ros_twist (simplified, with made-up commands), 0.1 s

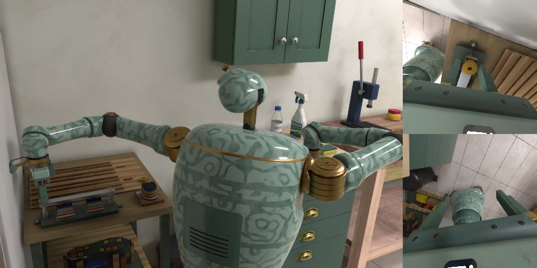R 432 -129 936, 0 0 -100, 0 -100 0, 110. L -195 610 954, 0 -1 -100, 50 86 -1, 40. Base. Camera -859 -369 1564, 83 46 -33, 49 -87 2

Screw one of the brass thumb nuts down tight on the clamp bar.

right_twist: {linear: {x: 0.000, y: 0.000, z: 0.000}, angular: {x: 0.00, y: 0.00, z: 0.00}}
right_gripper: {position: 0.110}
left_twist: {linear: {x: -0.007, y: 0.001, z: -0.002}, angular: {x: -0.02, y: 0.02, z: 2.07}}
left_gripper: {position: 0.040}
cmd_vel: {linear: {x: 0.000, y: 0.000}, angular: {z: 0.00}}
